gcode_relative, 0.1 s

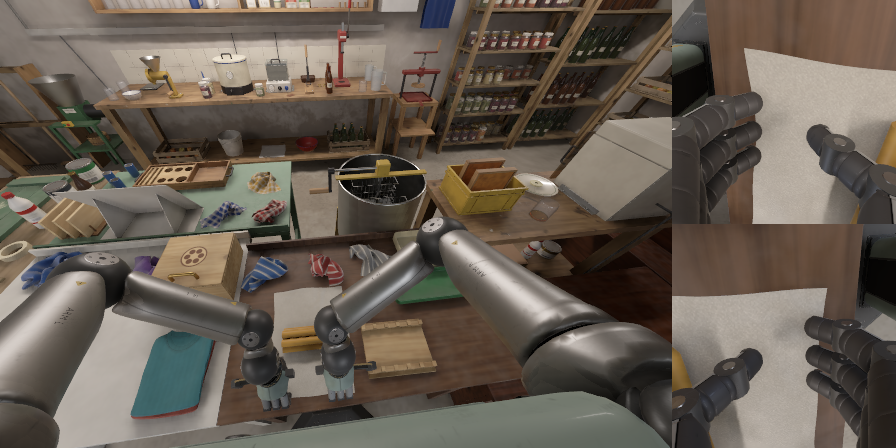R 256 -30 36, -3 -1 -100, -100 -1 3, 31, tips 0 -25 145, 23 24 147, 0 24 147, -23 24 147. L 254 136 40, -4 0 -100, 100 0 -4, 33, tips 0 26 145, 23 -24 147, 0 -24 147, -23 -24 147. Base. Camera 135 -8 816, 68 -8 -73, -11 -99 0

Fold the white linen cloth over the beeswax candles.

T1 G91 G1 X-1.0 Y-0.6 Z-2.1 A0.0 B0.0 C0.0 S31.1
T2 G91 G1 X-0.1 Y-0.3 Z-1.6 A0.0 B0.0 C0.0 S32.8
